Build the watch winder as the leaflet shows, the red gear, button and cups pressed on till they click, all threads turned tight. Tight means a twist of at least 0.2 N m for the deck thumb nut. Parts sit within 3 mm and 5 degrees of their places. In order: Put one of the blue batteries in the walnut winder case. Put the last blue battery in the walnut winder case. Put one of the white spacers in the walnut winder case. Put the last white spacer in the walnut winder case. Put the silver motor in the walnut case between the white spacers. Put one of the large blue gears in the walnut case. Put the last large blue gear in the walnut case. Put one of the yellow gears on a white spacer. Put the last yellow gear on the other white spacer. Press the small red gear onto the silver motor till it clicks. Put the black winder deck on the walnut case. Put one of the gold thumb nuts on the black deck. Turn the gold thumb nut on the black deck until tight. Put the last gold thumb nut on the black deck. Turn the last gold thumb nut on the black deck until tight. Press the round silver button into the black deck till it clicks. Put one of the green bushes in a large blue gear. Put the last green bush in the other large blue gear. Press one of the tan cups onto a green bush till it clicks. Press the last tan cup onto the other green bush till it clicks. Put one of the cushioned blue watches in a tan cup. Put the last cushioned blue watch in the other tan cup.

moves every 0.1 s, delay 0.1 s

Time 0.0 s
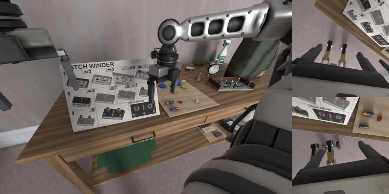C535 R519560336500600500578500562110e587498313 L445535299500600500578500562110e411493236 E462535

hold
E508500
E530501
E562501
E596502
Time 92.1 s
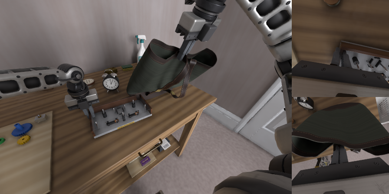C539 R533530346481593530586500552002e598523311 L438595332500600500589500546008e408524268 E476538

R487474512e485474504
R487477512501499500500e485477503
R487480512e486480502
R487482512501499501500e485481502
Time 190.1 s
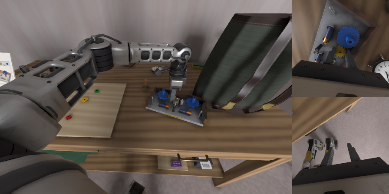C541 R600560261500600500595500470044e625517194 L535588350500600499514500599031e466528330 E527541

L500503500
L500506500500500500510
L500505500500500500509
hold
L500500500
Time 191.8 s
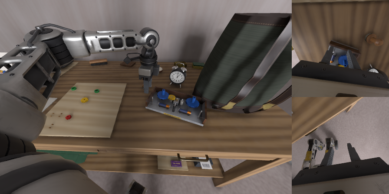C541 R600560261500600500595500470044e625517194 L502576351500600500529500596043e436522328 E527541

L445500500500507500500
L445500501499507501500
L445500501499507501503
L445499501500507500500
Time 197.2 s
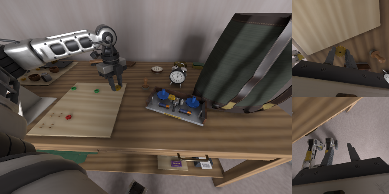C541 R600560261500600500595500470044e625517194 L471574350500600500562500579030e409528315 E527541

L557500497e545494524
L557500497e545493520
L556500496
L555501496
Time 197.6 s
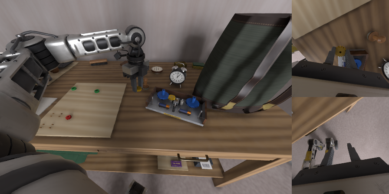C541 R600560261500600500595500470044e625517194 L496574349500600500562500579030e428526326 E527541

L556500497
L557500497
L556500496
L556501496
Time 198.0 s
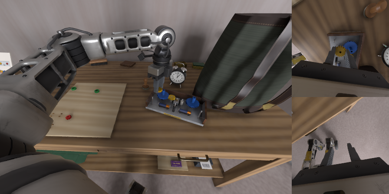C541 R600560261500600500595500470044e625517194 L520574347500600500562500579030e450525330 E527541

L555503497
L547512498
L536521498
L520522499
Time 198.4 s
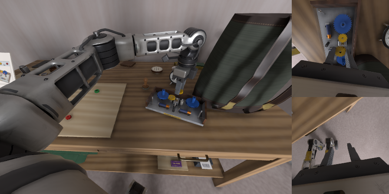C541 R600560261500600500595500470044e625517194 L543576346500600500562500579030e473526328 E527541

L507517500
L500510501500499500500
L499506501
hold
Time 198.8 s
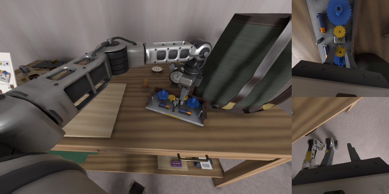C541 R600560261500600500595500470044e625517194 L548584345500600500561500579030e478530327 E527541

L499502500
hold
hold
L500500500
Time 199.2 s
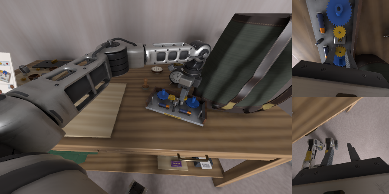C541 R600560261500600500595500470044e625517194 L548585345500600500561500579030e478530327 E527541

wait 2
L500503500
L500506500
L500507500
L500506500
hold
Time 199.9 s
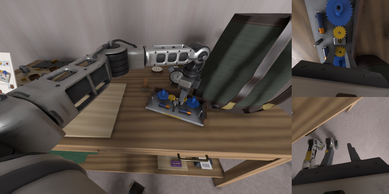C541 R600560261500600500595500470044e625517194 L548587345500600500561500579030e478531327 E527541

hold
L500500500
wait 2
L500503500
L500506500500500500510
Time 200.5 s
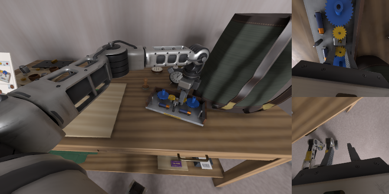C541 R600560261500600500595500470044e625517194 L548588345500600500561500579030e478531327 E527541

L500505500
hold
hold
L500499500
L500492500
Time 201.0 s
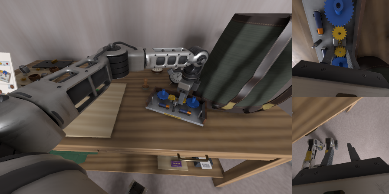C541 R600560261500600500595500470044e625517194 L548589345500600500561500579040e478532327 E527541

L499483500
L493473499
L484468497
L468475495500499500500
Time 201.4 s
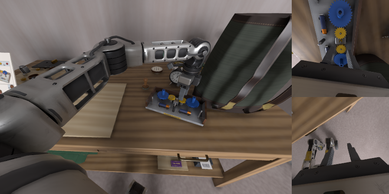C541 R600560261500600500595500470044e625517194 L546581345500600500561500579040e477529327 E527541

L454488493500497500500e451491509
L447497492500496500500
L447500491499497500497
L447500491499497500497
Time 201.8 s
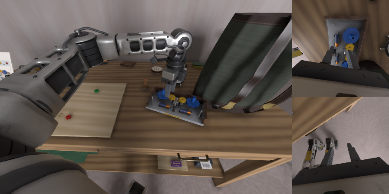C541 R600560261500600500595500470044e625517194 L526576342500600501558499581039e458525330 E527541

L446500492500497501500
L446500492500497501500
L447501492499497500500
L447501491499497500500
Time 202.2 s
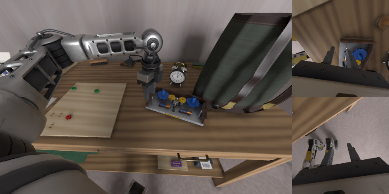C541 R600560261500600500595500470044e625517194 L504575338500600501554499584037e435526328 E527541

L446501491499497501500
L447500492500497501500
L447500492500497500500
L447500492500497500500
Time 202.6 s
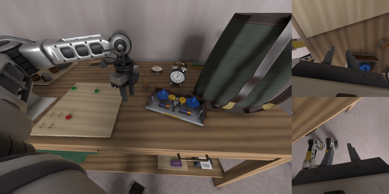C541 R600560261500600500595500470044e625517194 L481576335500600501551499586037e413528319 E527541

L447500491499497501500
L447500492499497501500
L447500492500497500497
L447500492500497500500
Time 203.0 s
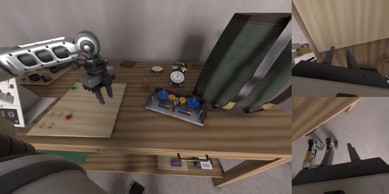C541 R600560261500600500595500470044e625517194 L458576331500600500547500588037e395531302 E527541

L447500492500497501500
L447500492500497501500e480509453
L447500492500497500500e485510454
L448502492499497500500e488510456
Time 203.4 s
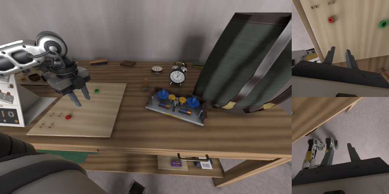C541 R600560261500600500595500470044e625517194 L435575327500600501543499590034e384533281 E527541

L450506492499497501500e491508459
L460519494500497501500e495507466
L474530496
L487527498
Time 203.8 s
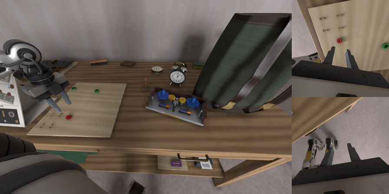C541 R600560261500600500595500470044e625518194 L416582324500600500539500592034e380538264 E527541

L496518499
L500509500
L501505500
L501503500
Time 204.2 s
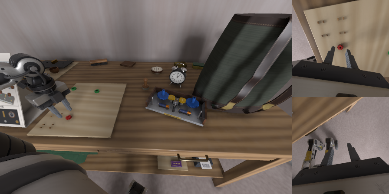C541 R600560261500600500595500470044e625517194 L414589324500600500539500592034e380538260 E527541

hold
L500501501
hold
L500500500
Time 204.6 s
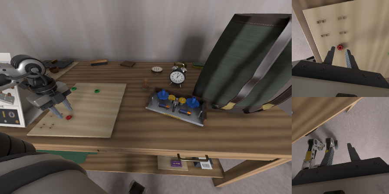C541 R600560261500600500595500470044e625517194 L414590324500600500539500592034e380538261 E527541

hold
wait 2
L500505500
L500510499500500499500
L499512499
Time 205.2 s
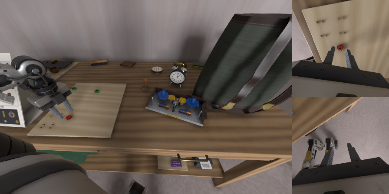C541 R600560261500600500595500470044e625517194 L414591324500600500539500592034e380538260 E527541

L499512500
L500512500
L500510500
hold
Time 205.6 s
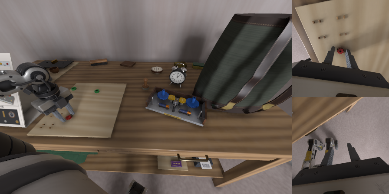C541 R600560261500600500595500470044e625517194 L414596324501600500539500592034e380537260 E527541

L500501500
hold
L500500500500500500466
hold
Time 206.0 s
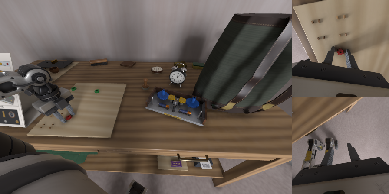C541 R600560261500600500595500470044e625517194 L414597324501600500539500592033e380537260 E527541

hold
hold
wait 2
L500492500
L501481500e501504502
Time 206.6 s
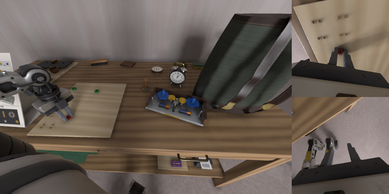C541 R600560261500600500595500470044e625517194 L414597324501600500539500592017e380537260 E527541

L506467501e501504506
L514459503e501500514
L528464506e503496527
L542475508e506495539
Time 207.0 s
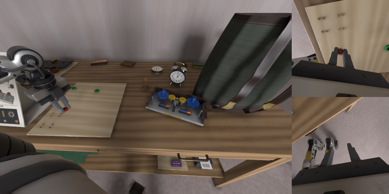C541 R600560261500600500595500470044e625517194 L418581325501600500539499592017e380537262 E527541

L551487510
L554496510
L554500510
L554501510
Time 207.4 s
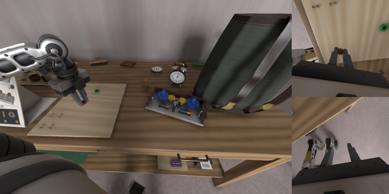C541 R600560261500600500595500470044e625517194 L440577329500600500539500592017e384535281 E527541

L555501510
L555501510
L554500510
L554500510
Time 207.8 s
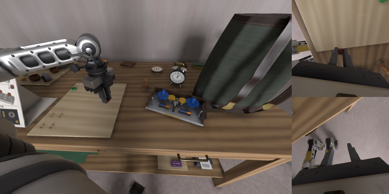C541 R600560261500600500595500470044e625517194 L463578333500600500539500592017e395531302 E527541

L554500510
L554500511e545492533
L554500511e548492529
L554500510e550495525
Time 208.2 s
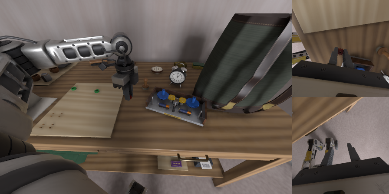C541 R600560261500600500595500470044e625517194 L486577338500600500539500592017e414528319 E527541

L554500510e552497521
L554500510e551495516
L554500510
L554500511
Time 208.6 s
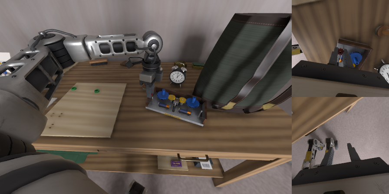C541 R600560261500600500595500470044e625517194 L510577342500600500539500592017e436525328 E527541

L554501511
L553502511
L549507510
L541514508
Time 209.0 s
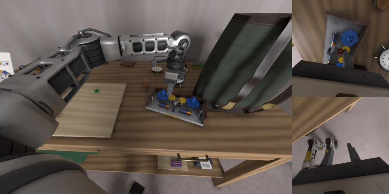C541 R600560261500600500595500470044e625517194 L533578347500600500539500592017e460525330 E527541

L523516505
L507514503
L500509501
L499506500
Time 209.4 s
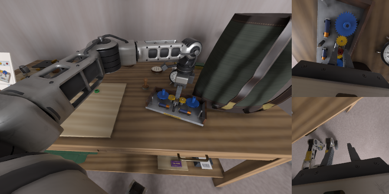C541 R600560261500600500595500470044e625517194 L542584348500600500539500592017e472528328 E527541

L500503500
L499502500
L500501500
hold
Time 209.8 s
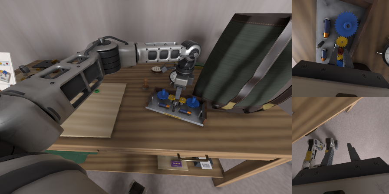C541 R600560261500600500595500470044e625517194 L542585348501600500539500592017e472529329 E527541

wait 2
L499503500
L499506500
L499507500
L500507500
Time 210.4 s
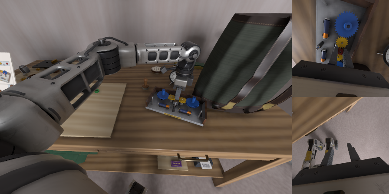C541 R600560261500600500595500470044e625517194 L541587348501600500539500592017e472530329 E527541

hold
L500502500
hold
hold
L500504500
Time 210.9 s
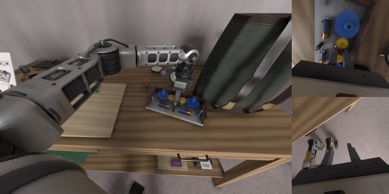C541 R600560261500600500595500470044e625517194 L541589348501600500539500592017e472531329 E527541

L500508500
L500511500
L500514500
L500515500
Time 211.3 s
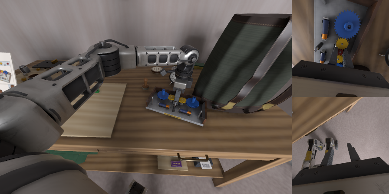C541 R600560261500600500595500470044e625517195 L542589348501600501539499592017e472531329 E527541

hold
hold
L500510500
L500506500
L500502500
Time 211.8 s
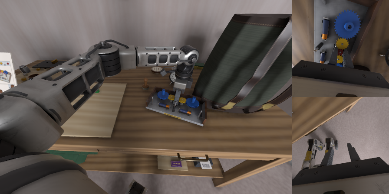C541 R600560261500600500595500470044e625517194 L542589348501600500539499592017e472531329 E527541

L500498500
L500497500
hold
hold
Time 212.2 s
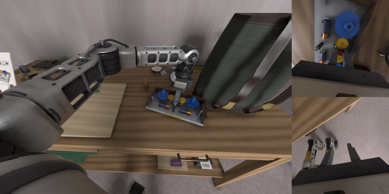C541 R600560261500600500595500470044e625517194 L541589348501600500539500592017e472531329 E527541

hold
L500501500
L500502500500499500510
L500502500500499500509
R500500500 L500500500500500500500
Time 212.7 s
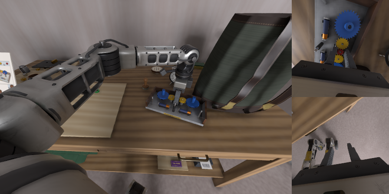C541 R600560261500600500595500470044e625517194 L541589348501600500538500592026e472531329 E527541

R499496501 L500493500
R497492502 L499484499500501500504
R494489504 L492475494500505500500
R491488506500502500505 L484468487500511500505
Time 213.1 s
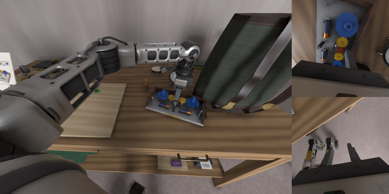C541 R599558261500600500595500470044e625516195 L541585348501600500540500592030e471530329 E527541

R487486509500503500500 L475465481500516500500
R482485512500503500503 L470467476500520501506
R479485514500504500500 L467468474499521501500
R478486515500505500503 L467468474499522501506
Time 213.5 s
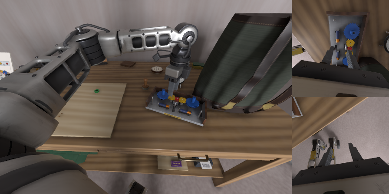C541 R593552265500600500594500466051e624511201 L530570339500600501561499579041e460523330 E527541

R477487516500504500500 L467468474499522500500
R476487516500504500503e491479522 L467468474500522500506
R477487515501504500500 L467468474500521501500
R479488514501504500500 L467467474499521501505e473483492
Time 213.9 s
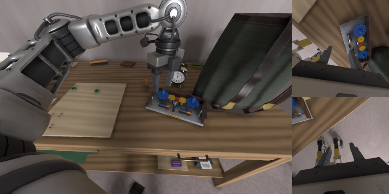C541 R583546272500600500591500460057e621503211 L516556328501600501583499556053e446518329 E527541

R483490513500503501500 L468468475499521501500e472476488
R485492510500502501500 L471471477499520501500e474477487
R489494507500502500500 L478478482499515501500e481485490
R492496506500502500503 L486486488499509501500e488490493
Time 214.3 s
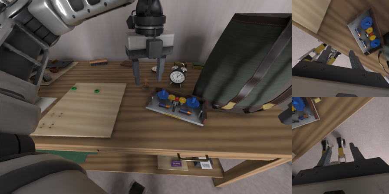C541 R575542277500600500590500456057e617497219 L503543318500600500596500529058e435509324 E527541

R496498504 L493493495500504500500
L498498499500502500503
R500500500
hold
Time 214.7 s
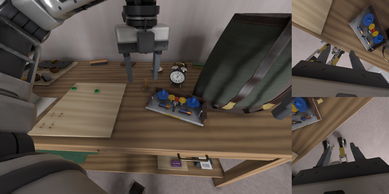C541 R574541278500600500589500454060e616496221 L500541316500600500597500523061e431507322 E527541

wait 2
B499500503
B497500511
B495500523
B492500536
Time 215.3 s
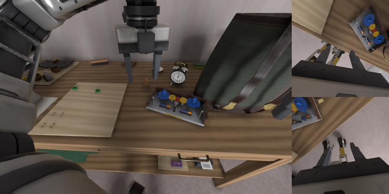C541 R574541278500600500589500455060e616496221 L500541316500600500597500523061e431507322 E527541

R499500500 B489500547
B486499556
R499500500 L499500499 B484499564
L499500499500499500500 B482499570
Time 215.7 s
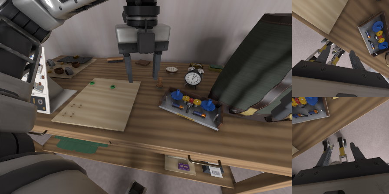C541 R574541278500600500589500455060e616496221 L500541316500600500597500523061e432507322 E527541

B482499575
B481498578
B481498578
R500500500 B481499576
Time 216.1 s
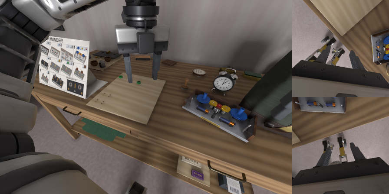C541 R574541278500600500589500455060e616495221 L500541315500600500597500524061e431507322 E527541

B483499572
B484499567
B486499560
B488499551
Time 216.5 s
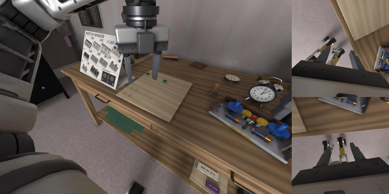C541 R573541278500600500589500455060e616495221 L500541315500600500597500524061e431507322 E527541

B490500540
R501500500 L501500500 B493500528
B496500516
R501500499 L502500501500501500500 B499500507
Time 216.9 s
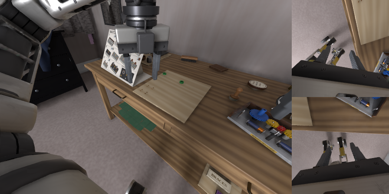C541 R574541278500600500589500455060e616495221 L500541315500600500597500524061e431507322 E527541

B500500506
B500500512
R500500500 B500500522
L499500500 B500500530
